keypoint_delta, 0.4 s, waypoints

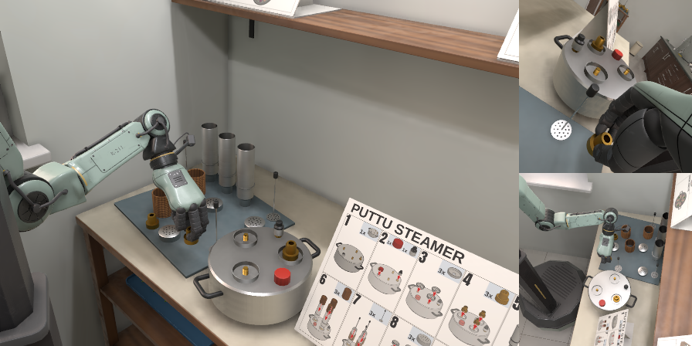R -145 658 883, 1 100 1, 62 0 -79, 13, tips 20 40 147, 30 72 149, 7 73 149, -13 49 71. Base. Camera 752, 2 49 87, 100 -3 0

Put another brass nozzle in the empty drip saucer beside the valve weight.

R505445500503500484497500516t504532487i498485494m500484493r500501496 B500500499
